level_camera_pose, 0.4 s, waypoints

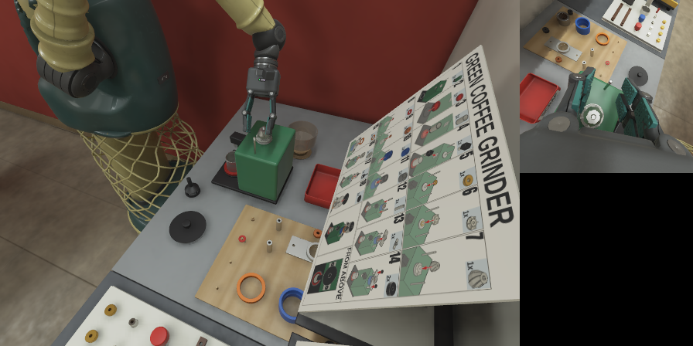R -13 464 578, -14 75 -65, -98 -1 20, 47. Camera 1491, -1 75 66, 100 2 0
R497616394486575435402499520047

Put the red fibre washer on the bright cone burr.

R490626374492587452401497512032
